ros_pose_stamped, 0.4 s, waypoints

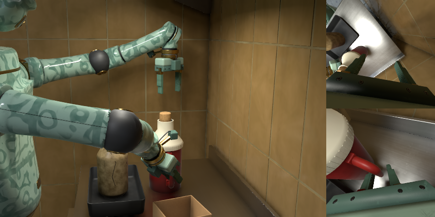R 557 42 75, 55 39 -74, 58 -82 0, 34. L 602 318 318, 0 0 -100, 84 54 0, 83. Base. Camera 304 -997 534, 20 96 -21, 98 -20 1
right_pose: {position: {x: 0.5572, y: 0.0420, z: 0.0755}, orientation: {x: -0.890, y: -0.283, z: -0.341, w: 0.109}}
right_gripper: {position: 0.0336}
left_pose: {position: {x: 0.6022, y: 0.3184, z: 0.3175}, orientation: {x: 0.481, y: 0.876, z: -0.002, w: 0.001}}
left_gripper: {position: 0.0829}
base: {forward: 0.0000, left: 0.0000, turn_left: 0.000}

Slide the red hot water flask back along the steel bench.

right_pose: {position: {x: 0.5574, y: 0.0416, z: 0.0747}, orientation: {x: -0.889, y: -0.283, z: -0.342, w: 0.109}}
right_gripper: {position: 0.0000}
left_pose: {position: {x: 0.6018, y: 0.3180, z: 0.3178}, orientation: {x: 0.481, y: 0.876, z: -0.002, w: 0.001}}
base: {forward: 0.0000, left: 0.0001, turn_left: 0.000}
